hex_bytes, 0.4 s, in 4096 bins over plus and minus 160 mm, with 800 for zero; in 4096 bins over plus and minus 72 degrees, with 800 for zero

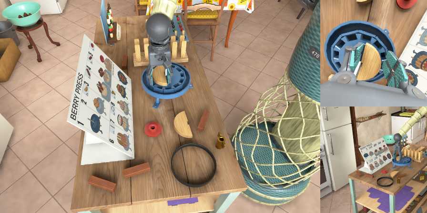R -10 618 667, 0 100 0, -99 0 -12, 63. Base. Camera 726, -1 77 64, 100 1 0

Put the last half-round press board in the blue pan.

8CD7E06F68008008006FF800800800
